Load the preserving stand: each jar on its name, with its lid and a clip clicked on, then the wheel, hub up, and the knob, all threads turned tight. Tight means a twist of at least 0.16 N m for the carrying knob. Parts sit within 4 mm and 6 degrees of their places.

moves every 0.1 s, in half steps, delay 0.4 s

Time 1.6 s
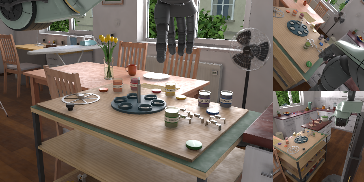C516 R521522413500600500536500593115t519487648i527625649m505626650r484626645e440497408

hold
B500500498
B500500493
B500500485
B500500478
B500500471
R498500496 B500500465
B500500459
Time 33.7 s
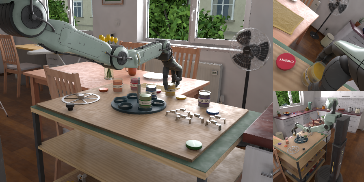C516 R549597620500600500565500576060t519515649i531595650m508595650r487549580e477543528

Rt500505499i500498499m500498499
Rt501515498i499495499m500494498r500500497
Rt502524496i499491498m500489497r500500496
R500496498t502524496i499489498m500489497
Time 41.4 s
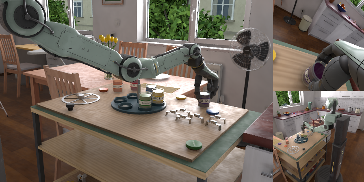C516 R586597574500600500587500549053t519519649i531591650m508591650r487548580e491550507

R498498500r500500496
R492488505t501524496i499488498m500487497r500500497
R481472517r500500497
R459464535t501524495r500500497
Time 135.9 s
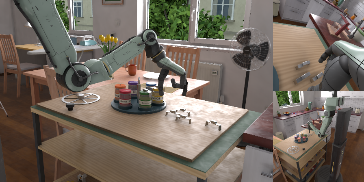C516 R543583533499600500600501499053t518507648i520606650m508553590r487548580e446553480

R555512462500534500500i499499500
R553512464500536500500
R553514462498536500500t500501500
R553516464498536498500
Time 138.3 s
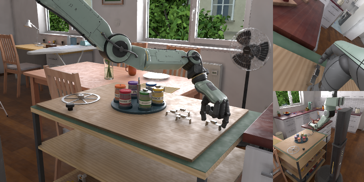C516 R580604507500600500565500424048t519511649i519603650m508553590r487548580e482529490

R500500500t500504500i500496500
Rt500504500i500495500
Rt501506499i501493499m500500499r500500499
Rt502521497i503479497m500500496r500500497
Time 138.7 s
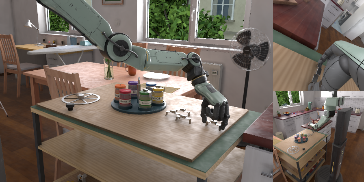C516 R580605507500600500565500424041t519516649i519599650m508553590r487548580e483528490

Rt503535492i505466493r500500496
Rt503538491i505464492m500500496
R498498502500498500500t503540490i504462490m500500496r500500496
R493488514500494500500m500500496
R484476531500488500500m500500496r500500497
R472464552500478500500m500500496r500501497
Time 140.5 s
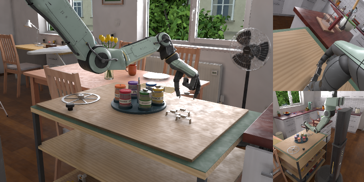C516 R557586549500600499597499476036t519519649i518595650m508554576r487551568e463540496

R446470580502464500500
R442470576502464500500
R439474574502464502500
R435482570500466502500
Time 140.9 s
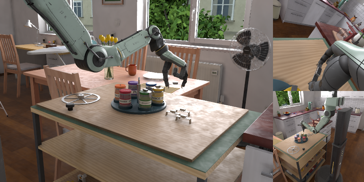C516 R546579567500600499600500503036t519519649i518595650m508554576r487552568e458540501

R435492564500468500500
R442508550502472500500
R454520533502478502500
R471524516502488502500
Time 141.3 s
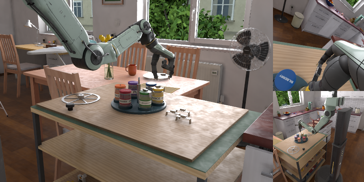C516 R533573584500600500595500531036t519519649i518595650m508554576r487552568e455539505

R488522505
R496516502
R500506500
R500500500500498500500
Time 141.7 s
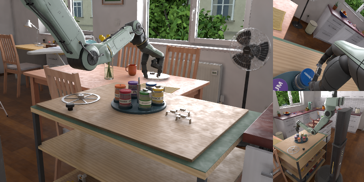C516 R521575594500600500588500548036t519519649i518595650m508554576r487552568e450540507

Rt502539489i506462490
hold
R500502498
R502508498
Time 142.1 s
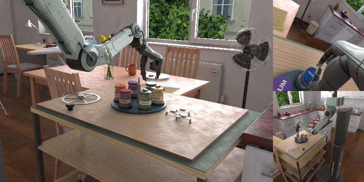C516 R520578595500600500587500549036t519519649i518595650m508554576r487552568e449541506

R502514498
R500520498
R500526500
R500526500
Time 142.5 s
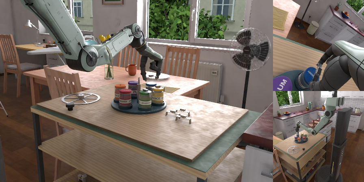C516 R520578594500600500587500550036t519519648i519595650m508554576r487552568e449541506

R500526500
R500526500
R500528500
R500532498
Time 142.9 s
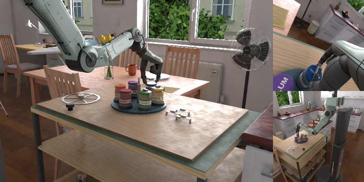C516 R520583594500600500587500550036t519519648i519595650m508554576r487552568e449542505

R500538498
Rt505539490
R498530498
R498516498
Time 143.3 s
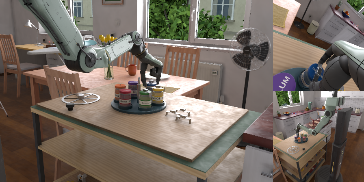C516 R520586595500600501587499549036t518519648i518595650m508554576r487552568e449542505

R498502498
R498490498
R498482498
R500482500
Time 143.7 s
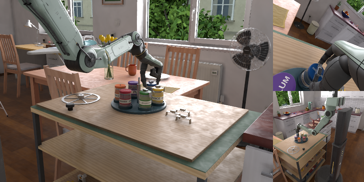C516 R520586595500600501587499549037t518518648i519595649m508554576r487552568e449542505

hold
hold
hold
R500504500
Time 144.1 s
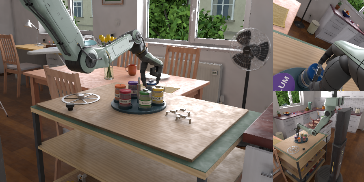C516 R520585594500600500587500549037t519518648i519594649m508554576r487552568e449542505

R500508500t502531494i504471495
R500508498t500510499i501490499
R500504500t500499500i500501500
R500502500
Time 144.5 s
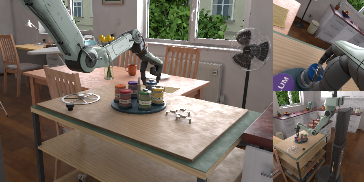C516 R520584594500600500587500550037t519518648i519594649m508554576r487552568e449542505

R498502500t500499500
Ri501500500
R500502500t500498500i500502500
Rt500493500i500506500m500499504r500498503
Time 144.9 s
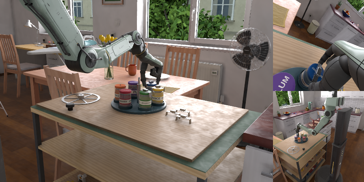C516 R520586594500600500587500549039t519516648i519596650m508554576r487552568e449542505

Rt501489500i500511500m500500507r500499506
Rt501493500i501507500m500500507r500499506
R500498498t501498500i501502500m500500507r500499507
R500480494500502500500i500498500m500499506r500499506
R503462488500506500500i500498500m500499505r500498505
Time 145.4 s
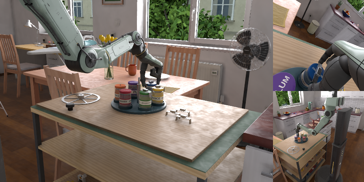C516 R520586594500600500587500549046t519512648i519601650m508553578r487551569e449542505

R508452467500518500500t500501500m500499503
R514454443500528500500
R521470431500534500500m500500501
R525486428498536500500
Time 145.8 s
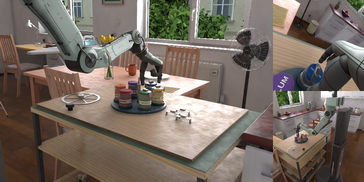C516 R520583594500600500588500548052t520507648i519605650m508553587r487549578e449542505

R529498430498536502500
R533506432498536502500
R537510436498536500500
R539514437498536500500
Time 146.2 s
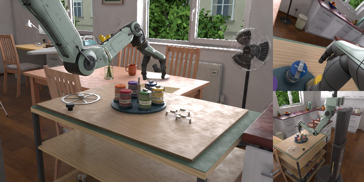C516 R524575581500600501596499528051t520508648i519604650m508552589r487548579e448544502

R540516439498536500500
R544518441498536500500
R548522445498536500500
R552524448498536500500
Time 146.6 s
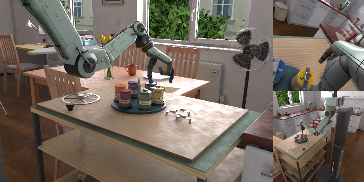C516 R532576566500600501600500501051t520508648i519604650m508552589r487548579e449545498

R552530450500536500500
R551536454500534498500
R545542463498528498500
R534544474498520500500
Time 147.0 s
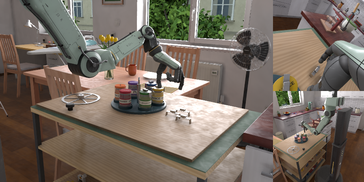C516 R542581553499600500596501473051t520508648i519604650m508552589r487548579e453544497

R521536485500512500500
R508526495
R502512498
hold
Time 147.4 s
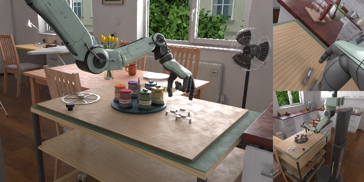C516 R553590544499600500587500451051t520508648i519604650m508552589r487548579e460541497

hold
hold
R500512500
R500526500
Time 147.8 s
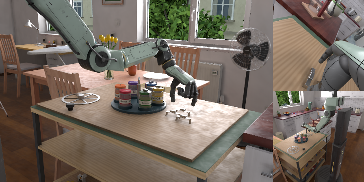C516 R555594543499600500585501448051t520508648i519604650m508552589r487548579e462539498

R498534500
R500536500t500503500i500497500
R500534498t500506500i500494500
R500526498i500494500
